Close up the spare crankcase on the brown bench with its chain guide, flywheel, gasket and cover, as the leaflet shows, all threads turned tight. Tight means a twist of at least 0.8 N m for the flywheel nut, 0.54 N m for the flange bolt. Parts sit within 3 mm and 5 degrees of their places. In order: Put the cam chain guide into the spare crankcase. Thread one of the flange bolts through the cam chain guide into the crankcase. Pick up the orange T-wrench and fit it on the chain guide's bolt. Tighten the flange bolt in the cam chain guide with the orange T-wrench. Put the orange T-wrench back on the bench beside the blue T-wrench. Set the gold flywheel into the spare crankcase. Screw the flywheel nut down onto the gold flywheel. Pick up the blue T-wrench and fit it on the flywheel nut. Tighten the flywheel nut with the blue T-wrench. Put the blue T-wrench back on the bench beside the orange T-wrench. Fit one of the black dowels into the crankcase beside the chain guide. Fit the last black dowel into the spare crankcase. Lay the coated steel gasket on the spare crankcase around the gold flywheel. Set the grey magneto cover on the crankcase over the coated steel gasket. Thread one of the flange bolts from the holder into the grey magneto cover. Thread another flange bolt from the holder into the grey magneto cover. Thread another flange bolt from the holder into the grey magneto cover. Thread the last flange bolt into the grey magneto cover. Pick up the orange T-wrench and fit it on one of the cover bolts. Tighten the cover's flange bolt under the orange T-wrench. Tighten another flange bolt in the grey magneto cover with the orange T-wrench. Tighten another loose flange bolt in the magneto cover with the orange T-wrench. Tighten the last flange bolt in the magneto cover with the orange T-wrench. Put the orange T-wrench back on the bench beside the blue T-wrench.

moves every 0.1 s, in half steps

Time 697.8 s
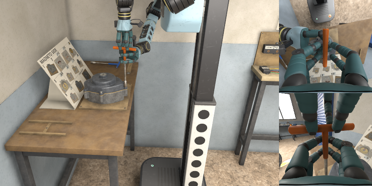C528 R480605541454497411411501546000t519492631i519505630m481507630r481494630e526566651 L482591543500600499474499403022t519519631i519481631m481481631r481519631e498472504

L502504498t500496500m500504500r500495500
Rr500504499 Lt500496500i500506499m500504500r500495500
Lt500496500i500506499m500504500r500495500
Rt500502499i500496499 Lt500496500i500501500m500504500r500495500
Lt500499500i500502500m500501500r500498500
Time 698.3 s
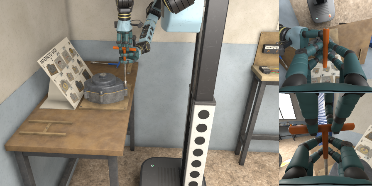C528 R480605541454497411411500546000t519492631i519505630m481507630r481494631e526566651 L482591543500600499474499403011t519514631i519487631m481486631r481513632e498472504

Lt500491496i500516493m500515494r500485493
Lt500483491i500530483m500528484r500473484
Lt500477487i500536475m500535477r500465476
Li500535476r500466477
L502500498500506502500
L501500496500512502500i500534477r500467478
L503500495500518500500
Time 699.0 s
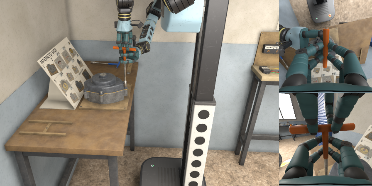C528 R480605541454497411411500546000t519492631i519505631m481507631r481494631e526566651 L482591543499600499471499404007t519512630i519489631m481488630r481511630e498472504

Rr500503498 L503500495500518500500
L501500496500514500500
hold
hold
hold
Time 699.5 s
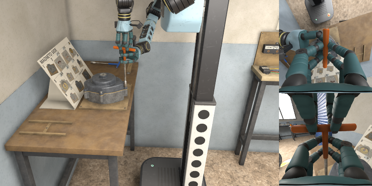C528 R480605540454497411411500546000t519492631i519505631m481507630r481494630e526566651 L482591543500600499463499407007t519512630i519489631m481488630r481511630e497473503

hold
L503500497500532500500
L503500497500566500500
L503500495500590500500
L501500496500592500500
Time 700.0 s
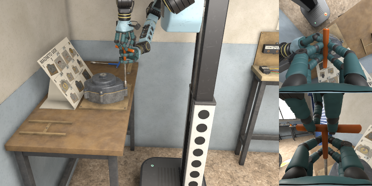C528 R480605541454497411411500546000t519492631i519505631m481507630r481494630e526566651 L482591543500600499432499426007t519512630i519489631m481488630r481511630e494474501

L501500496500568500500
hold
hold
hold
hold
L503500497
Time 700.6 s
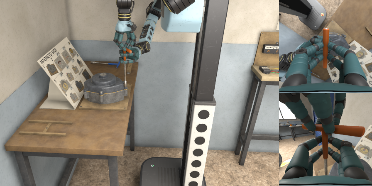C528 R480605541454497411411500546000t519492631i519505631m481507630r481494630e526566651 L482591543499600500418499443007t519512630i519489631m481488630r481511630e492475498

Lt500480489
hold
Ri500497498 L503500497
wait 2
L503500497500534500500
L501500496500566500500
L501500496500592500500
L502500498500594500500
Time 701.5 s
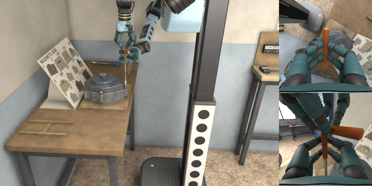C528 R480605541454497411411500546000t519492630i519505630m481507630r481494630e526566651 L482591543499600500405499470007t519512630i519489631m481488630r481511631e489476496

L502500498500568500500
hold
hold
hold
hold
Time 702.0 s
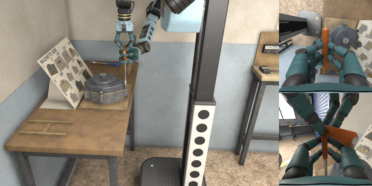C528 R480605541454497411411500546000t519492630i519505630m481507630r481494630e526566651 L482592543499600500400499499007t519511630i519489631m481488630r481511631e486478493

hold
L503500497500534500500
L502500498500568500500
L502500498500592500500t500480490i500535476r500466477
L502500498500594500500
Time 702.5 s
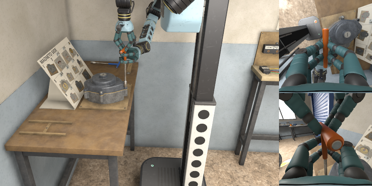C528 R480605541454497411411500546000t519492630i519505630m481507630r481494630e526566651 L482591543499600500404499528007t519511630i519489631m481489630r481512631e484480491

L503500497500568500500
hold
L503500497500514500500m500531479
hold
hold
hold
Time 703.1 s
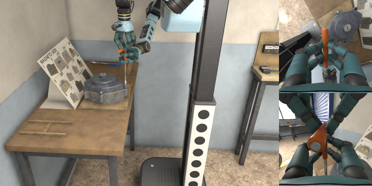C528 R480605541454497411411500546000t519492630i519505630m481507630r481494630e526566651 L482591543500600500416500554007t519511630i519489631m481490630r481513631e482482488

L503500497500520500500
L503500497500538500500
L503500497500552500500
L503500497500552500500
L503500497500538500500
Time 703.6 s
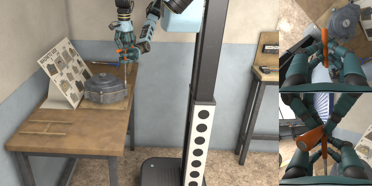C528 R480605541454497411411501546000t519492630i519505630m481507630r481494630e526566651 L482591543500600500431500572007t519511629i519488631m481491630r481513631e480484486

Lt500481490m500529481r500464476
hold
hold
hold
L503500497500520500500
L503500497500536500500
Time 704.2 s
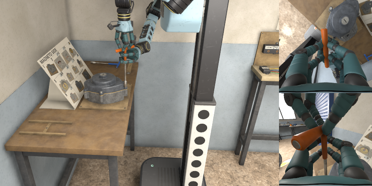C528 R480605541454497411411501546000t519492630i519505630m481507630r481494630e526566651 L482591543500600500438500578007t519511629i519488631m481491629r481514631e479485486

L504500499500548500500
L504500499502550500500
L504500499502538500500i500536475m500527482r500463475
hold
hold
